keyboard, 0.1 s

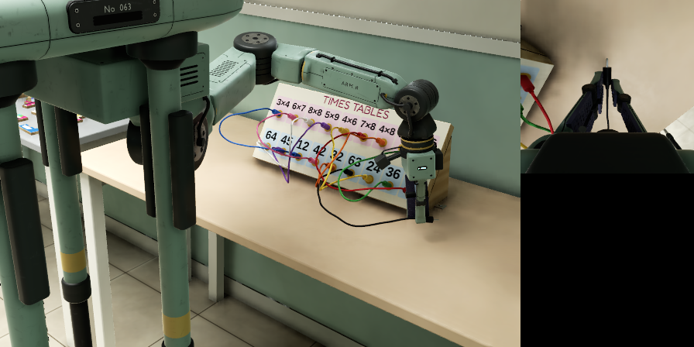R 350 564 1103, 16 99 0, -3 0 -100, 13. Base. Camera 636, 1 40 92, 100 -3 0

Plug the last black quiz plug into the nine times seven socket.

> a14 r19 s8 q4 j2 x13
